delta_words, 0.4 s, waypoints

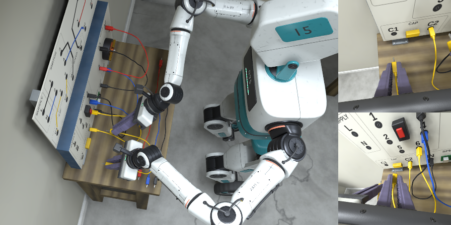R -91 1284 410, -70 66 -27, 14 50 86, 12. L -113 1368 303, -53 84 9, 16 0 99, 12. Camera 1464, 7 93 35, 100 -7 0

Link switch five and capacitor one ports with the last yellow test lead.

R left 51 down 14 away 17 tipaway 0 close 12 L left 52 away 19 tipaway 0 close 12
